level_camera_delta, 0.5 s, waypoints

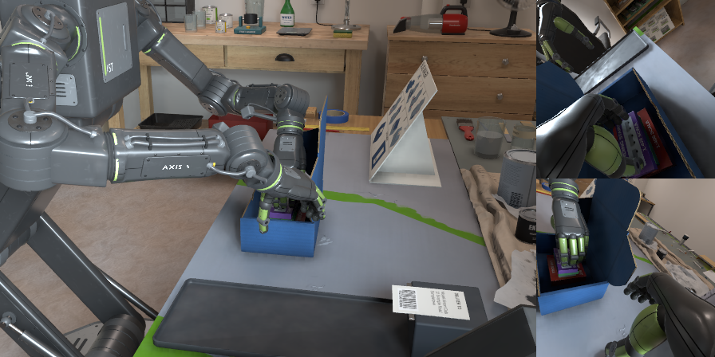R 34 460 926, -3 96 28, 83 -13 54, 79, tips 15 0 124, 21 94 125, 4 94 125, -12 95 121, -28 95 107. L 30 528 1173, 0 100 0, 11 0 99, 62, tips 15 -8 125, 21 -85 125, 4 -85 125, -13 -85 122, -28 -88 110. Base. Camera 1324, 0 38 92, 100 0 0

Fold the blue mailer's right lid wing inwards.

R531498502512502512483t500510500i500493500m500493500r500490500l500492502 L500510500t500501500i500500500m500501500r500500500l500501500 B500500500
